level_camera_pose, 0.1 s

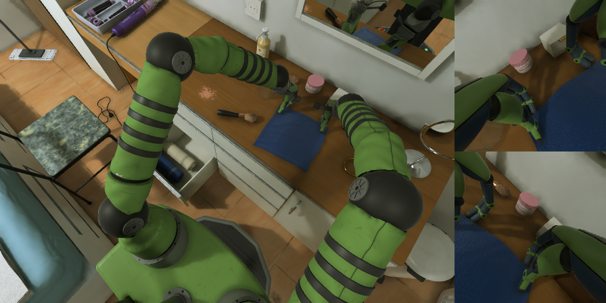R 354 809 494, -4 99 -10, 37 11 92, 31, tips 15 18 147, 23 65 144, 6 64 143. L 205 815 588, -7 99 -8, -66 -10 -74, 33, tips 15 -16 147, 23 -64 143, 6 -64 143. Camera 1536, -3 90 43, 100 4 0
R589702374496599490537511592031t500500500i500500500m500500500 L551704397493599492434490426033t500500500i500500500m500500500

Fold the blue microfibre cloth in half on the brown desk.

R589703374496599490537511592032 L551705397493599492434489426034t501499500i501497502
